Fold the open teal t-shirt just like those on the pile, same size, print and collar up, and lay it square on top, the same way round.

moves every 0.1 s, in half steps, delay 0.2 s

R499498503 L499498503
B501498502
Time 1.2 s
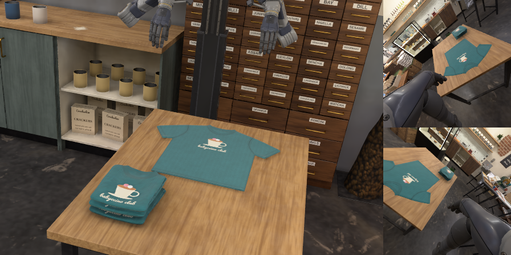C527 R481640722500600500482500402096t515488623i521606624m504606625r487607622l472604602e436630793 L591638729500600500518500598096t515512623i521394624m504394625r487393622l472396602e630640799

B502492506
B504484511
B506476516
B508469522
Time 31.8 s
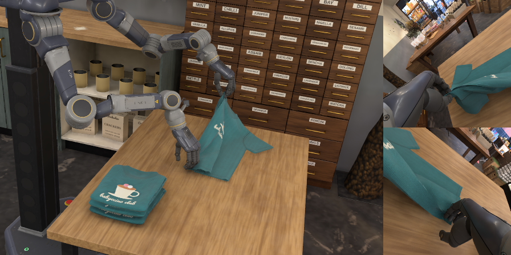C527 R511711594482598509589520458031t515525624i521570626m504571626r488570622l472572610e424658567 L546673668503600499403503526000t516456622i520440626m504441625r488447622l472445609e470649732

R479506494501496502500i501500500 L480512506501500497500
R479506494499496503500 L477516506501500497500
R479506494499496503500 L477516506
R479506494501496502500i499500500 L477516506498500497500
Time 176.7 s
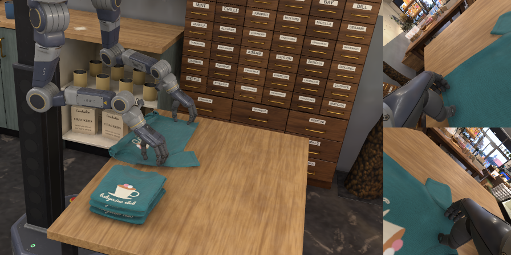C527 R484712596501600500597499474042t515518625i521575626m504575625r487576622l473577610e382669616 L509712680502600500403502526041t515481624i521425625m504425625r487424622l473423610e424665740

Lm500500501
Lt501501501
Rt500502500i500499500r500497500l500498500 Lr500502500l500502500
Rt500507499i500497500m499499500r500494500l500494500 Lt501493500i500503500m500501500r500506500l500505500
Rt501511498i500495499m499497499 Lt501486497i500507499m500504499l500505500
Ri500495499r500496500 Lt501484497i500508499r500504500l500504500
R498508501t501510498i500496499m500497499l500498500 Li500506499m500504499r500503500l500503500
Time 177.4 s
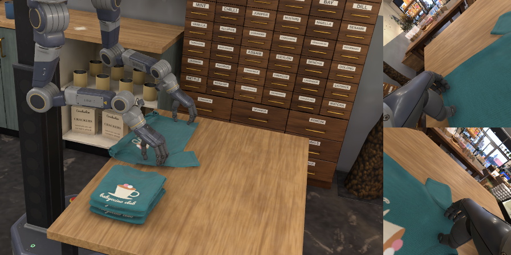C527 R484712596501600500597499475041t515518625i521574626m504575625r487573622l473575610e382670616 L509712680502600500403502526041t515481625i521425625m504425625r487427622l473425610e424665740

R498508501i500496500m500498500r500498500l500498500 Lt500497500m500503500r500504500l500504500
Rt500506499m500498500 Lt500502501i500502500l500504500
R496508501t500507499i500495499m500497500r500498500l500498500 Lr500503500
R496510501t500504499i500496499r500497500l500498500 Lt500504501i500500501m500501501r500502500l500502500
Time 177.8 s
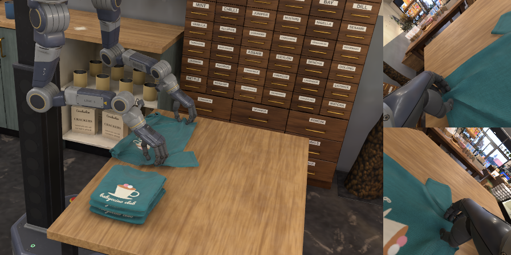C527 R484713596501600499597499475026t516529622i521569625m504571624r487569622l473571610e381670616 L509712680502600500403502526020t516467622i521432624m504430624r487432622l472430610e424665740

R496510501501500502500t500500501i500498500l500497500 Lt500504501r500502500l500502500
Rt500497502m500499501r500497500 Lt499504501
R494510502t500495502i500501501m500500501 Lr500502500
Rl500499500 L496504501t500503501r500501500l500501500
Rt499494502r500501500l500501500 Lt500503501i500499500r500499500l500499500
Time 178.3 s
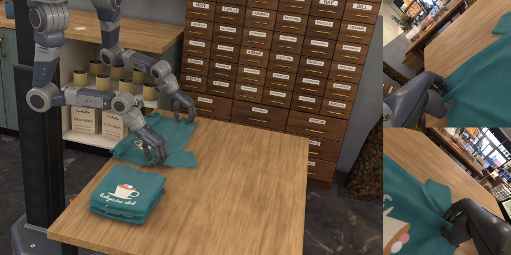C527 R484713596502600500597498475018t516534622i521566624m504568624r487565622l473567610e381669616 L509712680502600500403502526023t515470623i521433625m504431625r487436622l472434610e424665740

Rt499493502r500503500l500502500 Lr500497500l500497500
Rt499492502i500502501m500500501r500504500l500504500 L498504501t500504501m500501500r500495500l500495500
Rt499494502i500500501m500498501r500502500l500501500 Lt500502501i500501500m500502500r500498500l500498500
Rt500499501m501500500r500497500l500497500 Lt500496500m500501500r500502500l500503500
Rt500505499i500497499m500499499r500495500l500495500 Lt501490497i500505499m500502499r500504500
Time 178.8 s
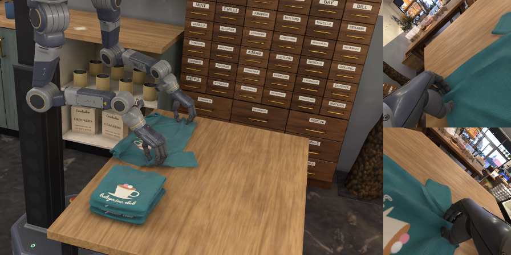C527 R484712596502600500597498474019t516533623i521566625m504568625r487567622l472569610e381669616 L509712680502600500403502526024t515472624i521432625m504432625r487433622l472431610e424665740

Rt500504499r500495500 Lt501486496i500507498m500503499l500504500
Rt500501500i500498499m500499500 Lt501491498i500505499r500502500
Rt500498501i500500501m500500501 Lt500498500i500501500
Rt500497501i500501501 Lt499503501m500500501r500502500l500501500
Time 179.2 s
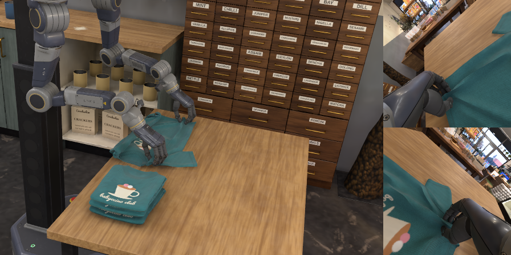C527 R484713596502600500597498474014t515535623i521564624m504566624r487563622l472565610e381669616 L509712680502600500403502526010t516461621i521438624m504435624r487436622l472435610e424665740

Lt499504502i500499501r500502500l500502500
Rl500499500 Lt499505502i500498501
Rt500497501 Lr500501500
Rt500496501 Lt500503501m500500501r500502500l500501500
Ri500502500 Lt500503501
Rt500501500i500499500m500499500 Lt500499500i500501500m500501500
Rt501508498i500496499m500498500 Lt501494498i500504499m500503499l501501500
Rt501515495i500492498m500496499 Lt501492497i500505499
Rt501515495i499492498m500496499r500499500l500499500
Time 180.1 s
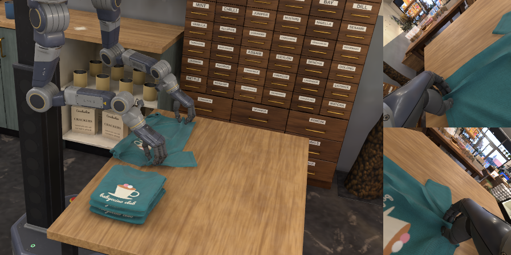C527 R484713596502600500597498475014t515535623i521564625m504566625r487562622l472564610e381669616 L509712680502600500403502526013t515464623i521437624m504436625r487440622l472438610e424665740

Ri499493498m500497499r500498500 Lt501491497i499505499m500503500
Rt501509497m500497500l500498500 Lt501490496i499506498m500503499r500501500
Lt501490496l500501500
Rt501509496i500493498r500498500 Lt501490496i500507498m500503499r500502500l500502500
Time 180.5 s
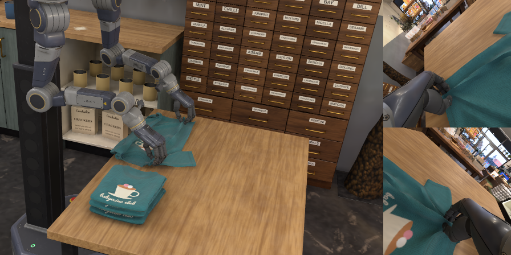C527 R484713596502600500597498475002t516543621i521560624m504562624r487561622l472563610e381669616 L509713680502600500403502526002t516457621i521441624m504439624r487441622l473439610e424665740

Rt501510496i500492498m500497499l500499500 Lr500501500
hold
Lt501490496r500501500
Rl500499500 Li500508498m500503500
Ll500501500
L497502499t501489496r500501500
Li499509497m500503499l500501500
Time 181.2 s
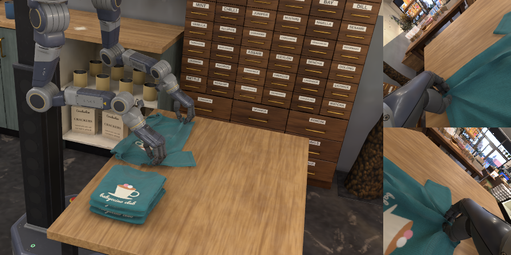C527 R484713596502600500597498475001t516544621i521560624m504561624r487559622l472560610e381669616 L509712680502600500403502526000t516456621i521441624m504441624r487443622l473441610e424665740

R496504501 L497498499t501488495r500501500l500501500
R496496501 L497490499m500504499r500501500
R496486501t501511496i500491498r500499500 L500480500
R497476499m500497499 L500472500t501488495r500501500l500501500
R500468500500502500500m500496499l500499500 L497468499
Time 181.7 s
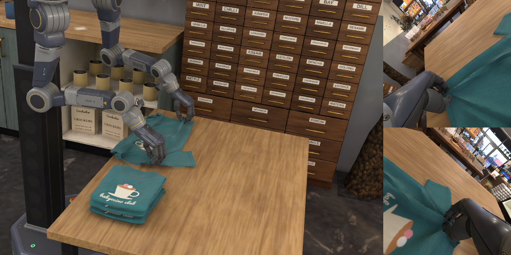C527 R484712596501600500597499474001t516544621i521560624m504561624r487558622l472560610e381670616 L509711680502600500403501526000t516456621i521441625m504442624r487444622l473442610e424665740

R500464500t501512495i499490497r500498499 L499464498500502500500
R502460499m500495499l500498500 L501460502t501488495i499510497
R502456499 L502456499
R502452499t501513495 L502452499
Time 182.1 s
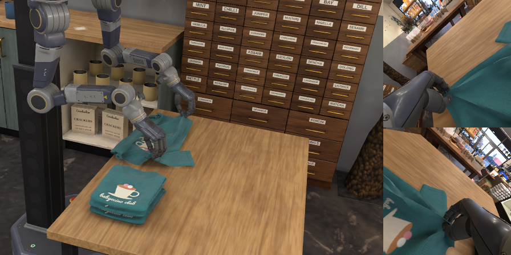C527 R484705596501600500596499474001t516544622i521560625m504560624r487557622l472559610e382670615 L509704680501600500404501527000t516456621i521441625m504443624r487445622l473443610e425665740

R503450498i500489496r500499500 L502450499t501487495i500511497m500503499r500501500l500501500
R506446498l501499500 L504446499
R506442498499502498500t501514494m501495498r500498500 L506442498499500498500i500511496m500504498
R508440497 L508440497498502497500t502486494r500501500l500501500
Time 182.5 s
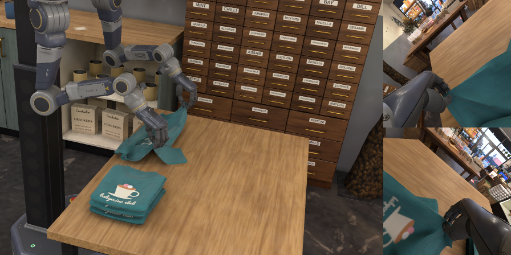C527 R485694595501600500596499473001t516544622i521560625m503560625r487556621l472558610e386670612 L510693680501600500404501527000t516456622i521441625m504443624r487446622l472444610e428665738

R511438495499500496500 L509438499499500496500
R514434496 L511434498499500496500i499512496r500501500
R516434494499500496500 L514432496499500496500
R517432493498500494500 L517432496498500494500e563472516
